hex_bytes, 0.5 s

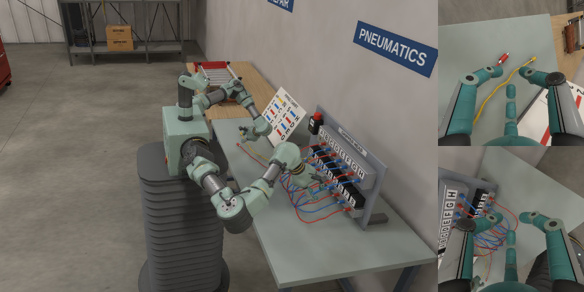R 390 785 973, 60 79 14, -77 61 -18, 32, tips 0 -24 146, 21 12 147, -20 12 147. L 200 1018 1766, -33 66 67, -29 -75 60, 31, tips 0 24 147, 20 -12 147, -21 -12 147. Base. Camera 1112, 2 52 85, 100 -4 0

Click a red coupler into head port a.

7FC8007FE800800800C7980080080080080080080080080080D78A91D7E58257E6C71800800800800800800800800800800800800
